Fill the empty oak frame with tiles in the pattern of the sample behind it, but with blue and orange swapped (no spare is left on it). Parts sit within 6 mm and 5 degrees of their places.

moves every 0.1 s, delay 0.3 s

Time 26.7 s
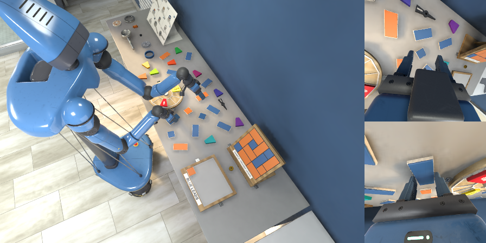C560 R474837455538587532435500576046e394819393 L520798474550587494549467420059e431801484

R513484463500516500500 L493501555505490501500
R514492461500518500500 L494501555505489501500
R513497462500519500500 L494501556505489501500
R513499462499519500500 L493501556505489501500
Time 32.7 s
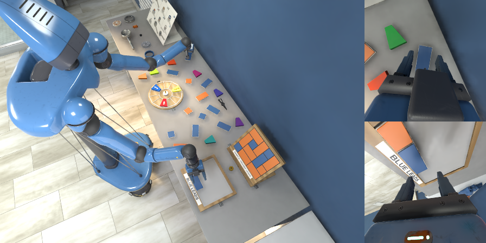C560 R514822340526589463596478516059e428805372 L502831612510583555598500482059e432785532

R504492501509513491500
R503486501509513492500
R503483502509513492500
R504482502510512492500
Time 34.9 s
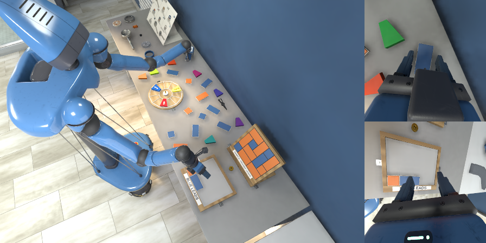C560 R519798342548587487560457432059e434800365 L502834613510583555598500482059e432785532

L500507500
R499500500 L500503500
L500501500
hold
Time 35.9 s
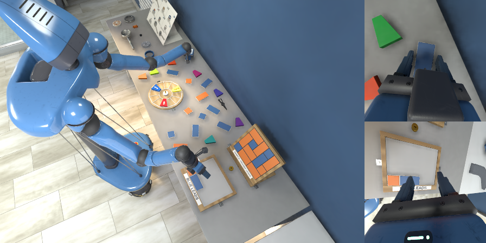C560 R519798342548587487560457432059e433800365 L502840613510583555598501482059e433783533

hold
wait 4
L499499499
hold
hold
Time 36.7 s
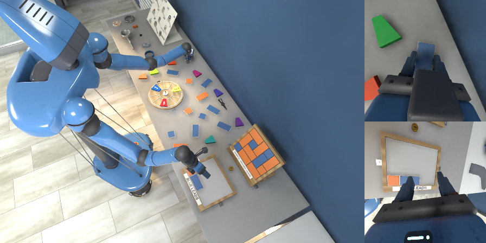C560 R519798342548587487560457432059e433800365 L502839613510583555598501482046e433783533

hold
L500490500
L500480498
L500470487500501499500
L501465474500503500500
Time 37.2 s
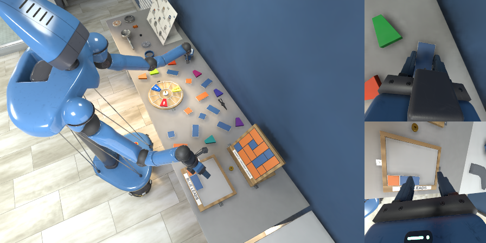C560 R519798342548587487560457432059e433800365 L502839613510583555598501482046e433784532

L502472461500506500500
L502483451500510500500
L503493447500514501500
L503497447500517501500
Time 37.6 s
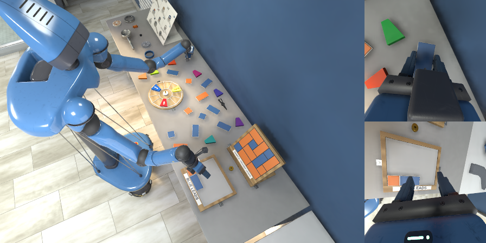C560 R519798342548587487560457432059e433800365 L502828607511583555598500479046e431788529

L503499447500518500500
L503500447500519500500
L504500447500519500500
L504500447500519500500
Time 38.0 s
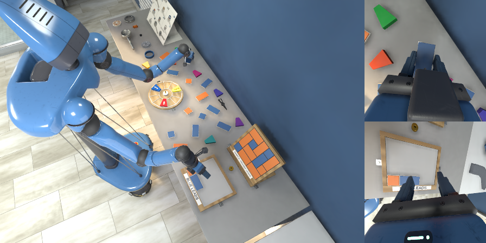C560 R519798342548587487560457432059e433800365 L504823585522583552592501460046e425800517

L503500447500519500500
L503500446499519500500
L503500446499519500500
L503500446500519500500
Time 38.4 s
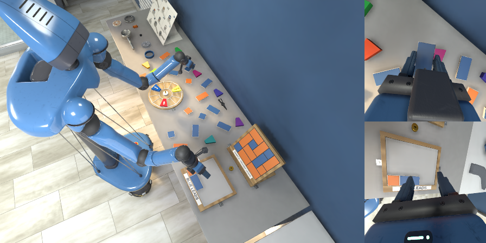C560 R519798342548587487560457432059e433800365 L505823562535583544577501436046e418808507

L503500446500519500500
L503500446500519501500
L502499447500519500500
L501499447500519500500
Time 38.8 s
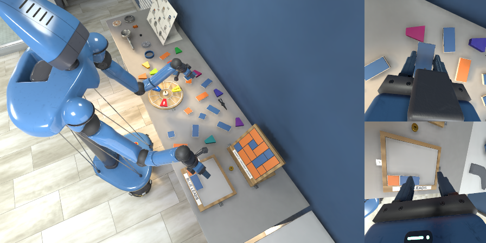C560 R519798342548587487560457432059e433800365 L506823535547583530553501415046e410813498

L502499446499519500500
L502499446499519500500
L502499447500519500500
L501499447500519500500
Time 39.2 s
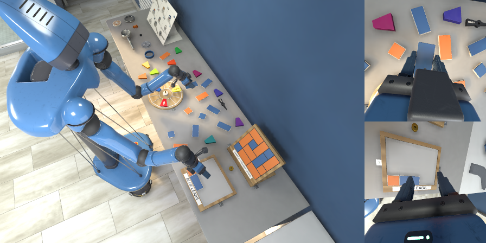C560 R519798342548587487560457432059e433800365 L507822512554583516526501404046e407814492

L501499447500518500500
L501499447500518500500
L501499446499519500500
L500499447499519500500
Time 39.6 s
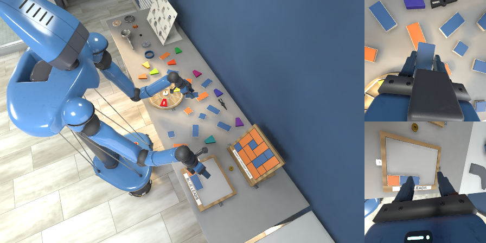C560 R519798342548587487560457432059e433800365 L508822491556583502501501400046e407815489

L500499447500519500500
L500499447500519500500
L500498447500518500500
L499499447499518500500
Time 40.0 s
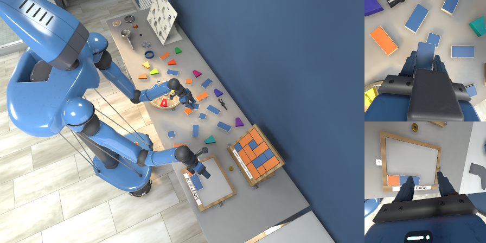C560 R519798342548587487560457432059e433800365 L508822467554583486473501404046e408814484

L499499447499519500500
L499499447500519500500
L499498447500519500500
L499499448500518500500
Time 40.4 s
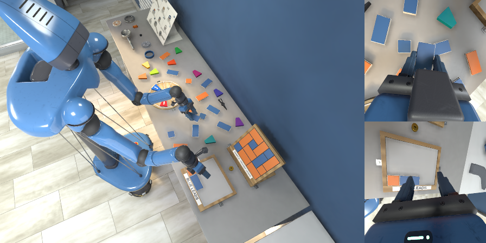C560 R519798342548587487560457432059e433800365 L508822443548583471447501415046e412812478

L499499448500517500500
L499499447499516500500
L499498448499512500500
L500498452500508499500
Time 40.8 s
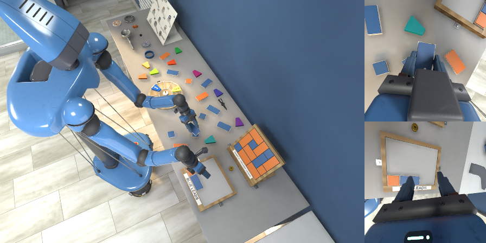C560 R519798342548587487560457432059e433800365 L508822420538583459425501434046e419807471

L500498463500504499500
L500499476
L500499489
R500499501
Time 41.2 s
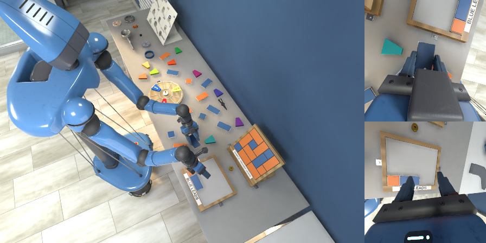C560 R519798342548587487560457432059e433800365 L508822397529583453414501449046e425800461

hold
hold
hold
hold
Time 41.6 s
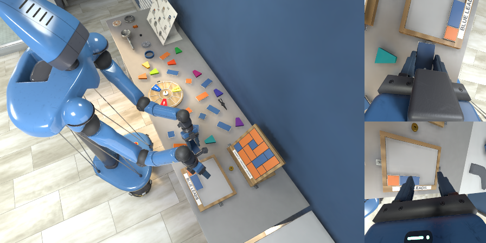C560 R519798342548587487560457432059e433800365 L508821390529583452413502450046e426798457

B501497499
B504488497
B507476495
B510464493
B513454491
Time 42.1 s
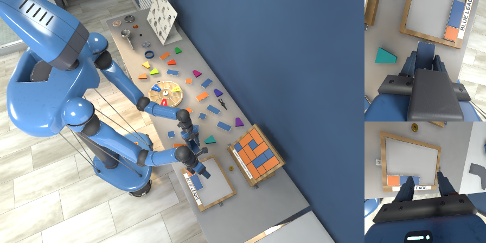C560 R519798342548587487559457432059e434800365 L508821390529583452413501450046e426798457

B516446489
B517442489
B517441489
B516443488
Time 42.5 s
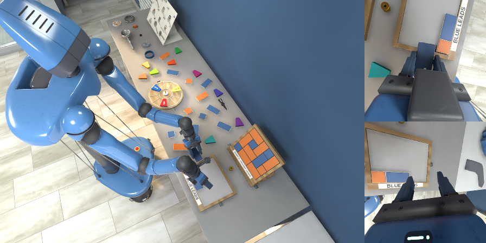C560 R522798320547587485558457431059e438800342 L512821369528583451412501452046e433798434

B515447489
B513453490
B511461492
B508472494
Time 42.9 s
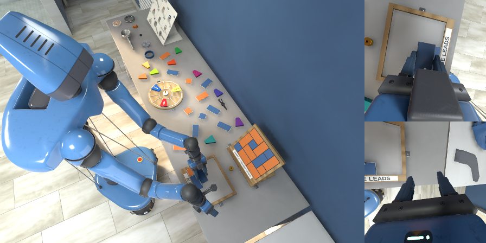C560 R526798292547587484556457429059e442800320 L518822341526583451411501455046e439798413

B505484497
L499498504499501500500
hold
hold
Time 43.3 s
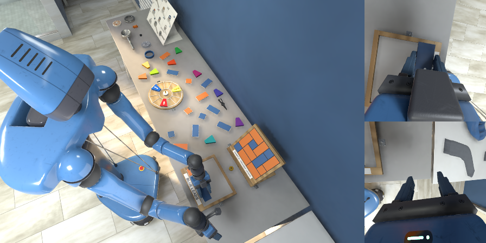C560 R528799269546587483554457427059e444800301 L521822319525583451410502457046e444798393

hold
hold
hold
hold
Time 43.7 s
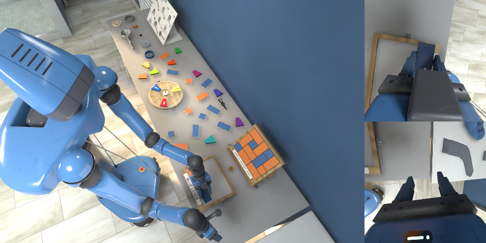C560 R528798270547587483554457428059e445800300 L521821319525583449409501458046e445798392

hold
hold
hold
L500504500
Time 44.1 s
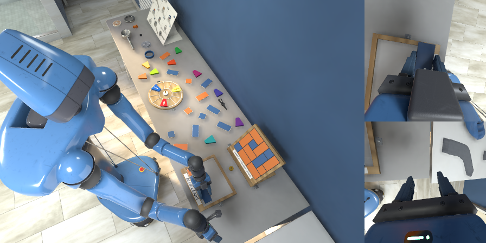C560 R528798268546587483554457427059e445800299 L521822318524583450409501458046e445798392

L499510500
L499517500
L499521500
L499517500
